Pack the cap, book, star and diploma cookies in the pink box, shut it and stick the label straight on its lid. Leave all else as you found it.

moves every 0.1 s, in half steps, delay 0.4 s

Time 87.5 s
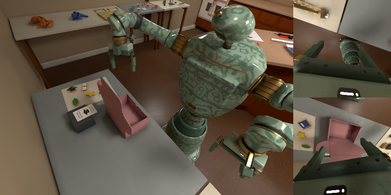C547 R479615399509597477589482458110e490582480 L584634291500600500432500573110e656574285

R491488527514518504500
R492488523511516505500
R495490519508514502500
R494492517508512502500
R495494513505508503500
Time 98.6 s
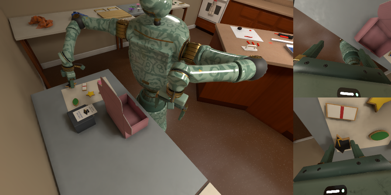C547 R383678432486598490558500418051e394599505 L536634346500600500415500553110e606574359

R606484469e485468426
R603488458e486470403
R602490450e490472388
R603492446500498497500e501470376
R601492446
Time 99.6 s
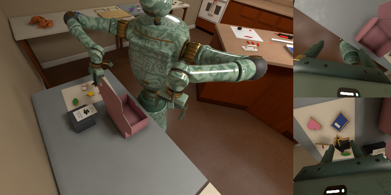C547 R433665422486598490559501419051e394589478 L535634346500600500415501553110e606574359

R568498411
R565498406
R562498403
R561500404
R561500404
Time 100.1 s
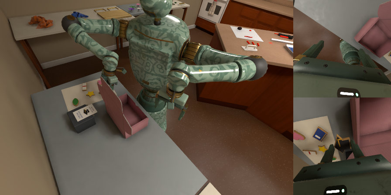C547 R455664404486598490560501420051e406584447 L536634346500600500415501553110e606574359

R562498406497498500500
R559498408
R553498417
R537500443
R518500472
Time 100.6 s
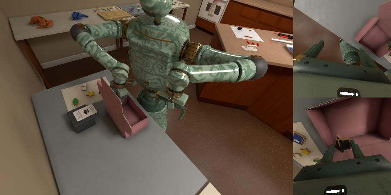C547 R472664379486599491560501420051e425586427 L536634346500600500415501553110e606574359

hold
hold
hold
hold
R507544502
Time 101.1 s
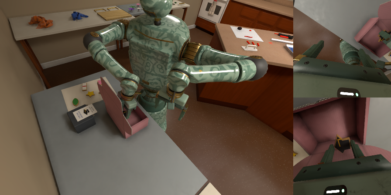C547 R483664362486599490560500420051e441590417 L536634346500600500415500553110e606574359

R513588502
R513610502
R506602500
R501574501
R500542503
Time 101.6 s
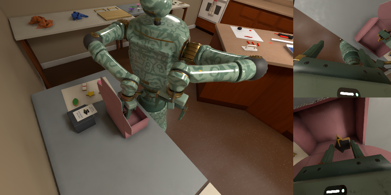C547 R483667362486598489560500420051e441592417 L536634346500600500415500553110e606574359

R501516501
R500506500500500500511
R500502500
hold
hold
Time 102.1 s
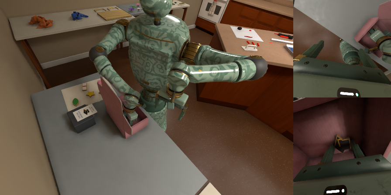C547 R485689362486599490560500420051e445607415 L536634346500600500415500553110e606574359

hold
hold
R500452500
R499406501
R497386508500498500500
R492394521501496499504
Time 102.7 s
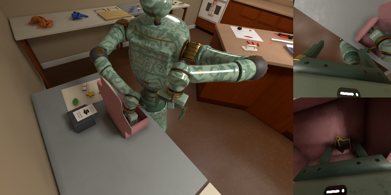C547 R485690362486599490560500420062e445607415 L536634346500600500415500553110e606574359

R475426549504490499500
R457460579504484499509
R446486598506482497500
R443494603507480496505e412494561
R445498602507480496500
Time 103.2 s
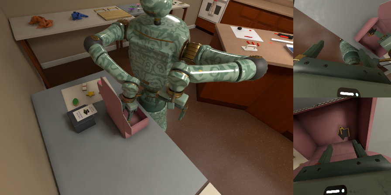C547 R484667365487599489562499422062e440594417 L536634346500600500415500553110e606574359

R445498602506480497505
R446498603506480497500
R445500605507478496504
R442504602509478497500
R441510597509478497500
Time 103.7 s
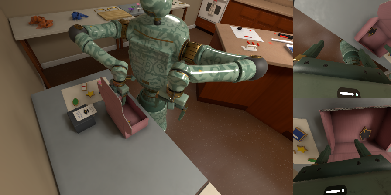C547 R470664389492599491575500433080e419588431 L536634346500600500415500553110e606574359

R434524590509476495500
R430538580509472495500
R427552566510472496500
R432556550509474497500
R455540528504482499500
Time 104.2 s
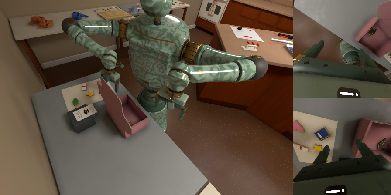C547 R455665415496600495586501449084e401589454 L536634346500600500415500553110e606574359

R480518514
hold
hold
hold
hold
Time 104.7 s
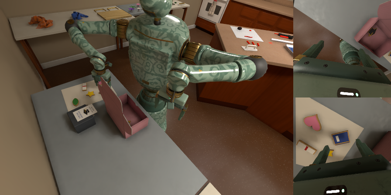C547 R439677427500600500595500468084e393599479 L535634346500600500415500553110e606574359

R501534501
R501566501500500500497
R501564501
R499540501500500500497
R500520500
R501510501500500500497
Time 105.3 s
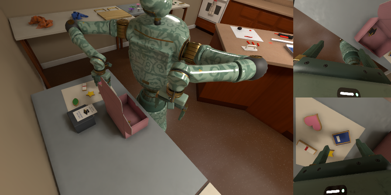C547 R439679428500600500595500468084e393601479 L536634346500600500415500553110e606574359

hold
hold
R500498500500500500497
hold
R500498500500500500497
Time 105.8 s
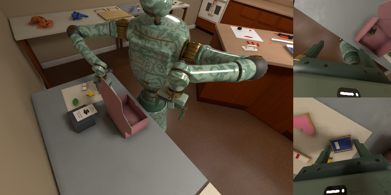C547 R439690428500600500595500468075e394607477 L536634346500600500415500553110e606574359

hold
R500500500500500500497
hold
R501500501500500500497
hold
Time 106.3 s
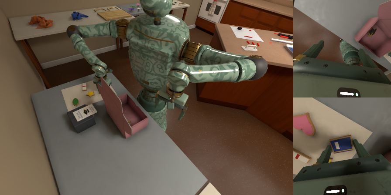C547 R439690428500600501595500468069e394607477 L536634346500600500415500553110e606574359

hold
hold
R500466500
R503432497
R514416489500506500500
R528416477500514500500
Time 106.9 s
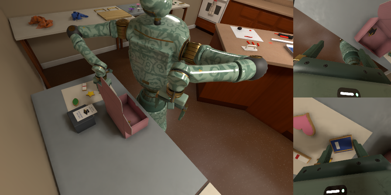C547 R439690428500600501595500468065e394607477 L536634346500600500415500553110e606574359

R544426459500520500500
R558436445500526500500
R570454437500530500500
R574470433500532500500
R577484430499530499500
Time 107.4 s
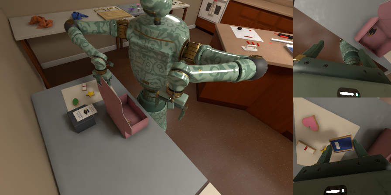C547 R443672424500600500593500462065e393598475 L536634346500600500415500553110e606574359

R577494430497530500500
R578498429497530500500
R580498427499528499500
R578500429499528499500
R570500437499526499500e565506438
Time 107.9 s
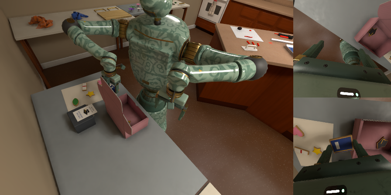C547 R461664407500600501579500439065e403588450 L536634346500600500415500553110e606574359

R546500459497518500500
R519500482
R503500494
hold
hold
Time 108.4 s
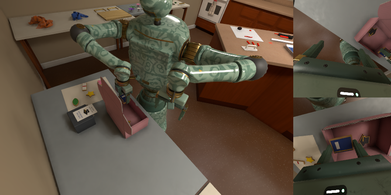C547 R481664390500600501561501421065e422586429 L536634346500600500415500553110e606574359

hold
R500542503
R500588503
R501610501
R501604501
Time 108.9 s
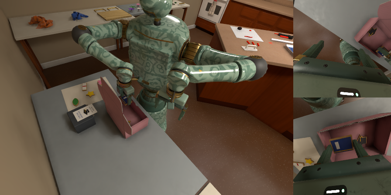C547 R482664389500600500560500420065e425587427 L536634346500600500415500553110e606574359

R500572503500500500500
R500540503
R500518500
R500508500500500500511
hold
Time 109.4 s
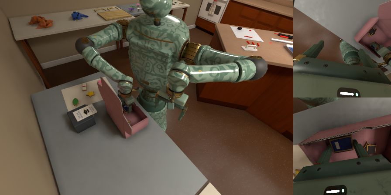C547 R483686389500600500560500420065e426600424 L536634346500600500415500553110e606574359

hold
hold
hold
hold
R501452501
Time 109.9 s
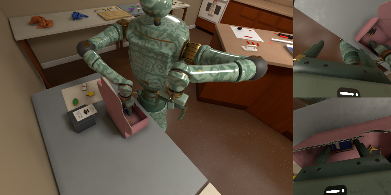C547 R482690389500600501560500420076e427605424 L536634346500600500415500553110e606574359

R500408503
R496388507499502501500
R485394514
R461426537499506501500
R435460562500512503500e437468562
R421484577500514503500e431482573
R417494581498514504500e436484580
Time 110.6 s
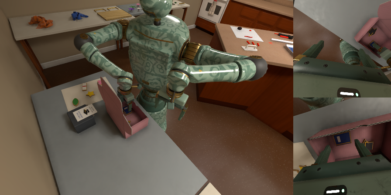C547 R482675389500600500560500420076e425593426 L536634346500600500415500553110e606574359

R417496581500514506500e437488587
R417496581500514506500
R413500577500516506500
R409502570500516506500
R402504554498518507500
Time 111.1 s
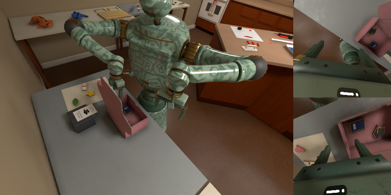C547 R466664404497600498553500415076e410584442 L535634346500600500415500553110e606574359

R393508535498522507500
R388516512498524510500
R391526496498526510500
R411548485498526510500
R434564483497524508500
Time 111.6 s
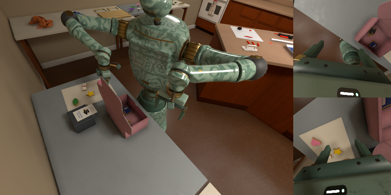C547 R443664422492600497541500409076e396584469 L536634346500600500415500553110e606574359

R461550488497516508500
R482522495498508504500
hold
hold
hold
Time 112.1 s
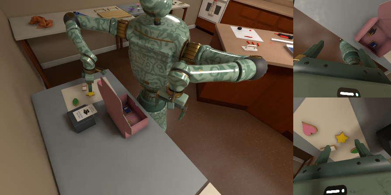C547 R419674420485599498519500402076e393591480 L536634346500600500415500553110e606574359

R499534501
R497564503500502500497
R497564503
R500542500499500501497
R501520501
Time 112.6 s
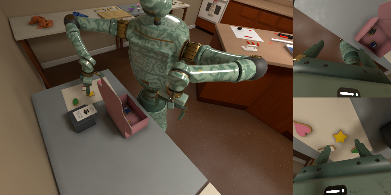C547 R416677420483599497516500401076e393593479 L536634346500600500415500553110e606574359

R501508501500500500497
R500504500500500500500
R500502500500500500497
hold
R501498501500500500497
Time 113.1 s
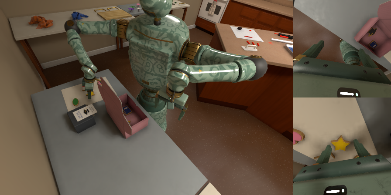C547 R416689420483598498515500401070e393599476 L536634346500600500415500553110e606574359

hold
R500498500500500500497
hold
R500498500500500500497
hold
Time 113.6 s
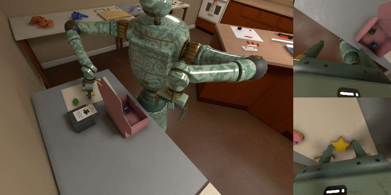C547 R416690420483598498515500401061e393600476 L536634346500600500415500553110e606574359

R501500501500500500497
hold
hold
R500500500500500500497
hold
